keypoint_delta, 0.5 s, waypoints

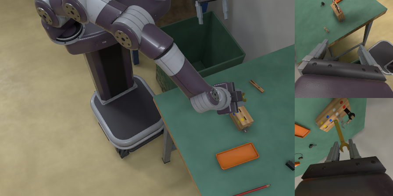R 287 817 456, 66 65 37, -11 -40 91, 31. L 249 837 843, 14 63 -76, -89 41 18, 94. Camera 1005, -2 87 49, 100 3 0

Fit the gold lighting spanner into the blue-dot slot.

R527510511502482533498515478 L500500500500500500500500500
